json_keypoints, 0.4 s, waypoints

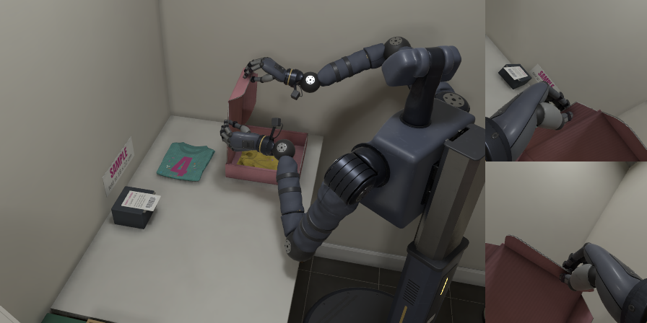R 705 1 353, 73 47 -50, 41 27 87, 0, tips 14 41 124, 20 54 125, 4 55 125, -13 55 121, -28 54 110. L 616 166 275, 96 -27 0, -27 -96 -1, 0, tips 15 -41 124, 21 -54 125, 4 -55 125, -13 -57 122, -28 -55 110. Base. Camera -474 1068 1264, 58 -51 -63, -66 -75 0
{"right": {"points": [616.8, -54.6, 412.6, 700.5, -1.4, 344.3, 708.8, 4.1, 361.7], "thumb": [14.5, 40.9, 124.0], "index": [20.5, 53.9, 124.8], "middle": [4.2, 55.0, 124.7], "ring": [-12.6, 55.1, 121.2], "little": [-28.1, 54.3, 109.9]}, "left": {"points": [500.6, 198.4, 275.5, 613.4, 156.4, 275.2, 618.8, 175.7, 275.4], "thumb": [14.9, -40.8, 123.7], "index": [20.7, -53.9, 125.3], "middle": [4.2, -55.0, 125.3], "ring": [-13.2, -56.5, 122.3], "little": [-27.7, -55.3, 109.7]}, "base": [0.0, 0.0, 0.000]}

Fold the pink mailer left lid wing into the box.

{"right": {"points": [616.2, -52.5, 411.4, 699.9, 1.2, 343.5, 708.2, 6.5, 360.9], "thumb": [17.4, 55.3, 118.7], "index": [19.9, 46.6, 122.0], "middle": [4.0, 51.9, 122.9], "ring": [-11.9, 52.3, 120.6], "little": [-26.4, 52.0, 109.1]}, "left": {"points": [495.7, 162.2, 275.2, 614.3, 141.3, 274.9, 616.1, 161.2, 274.8], "thumb": [16.8, -55.7, 117.9], "index": [19.9, -46.5, 122.2], "middle": [3.9, -50.8, 123.6], "ring": [-12.2, -50.7, 120.3], "little": [-25.9, -51.4, 108.4]}, "base": [-0.6, 0.0, 0.000]}
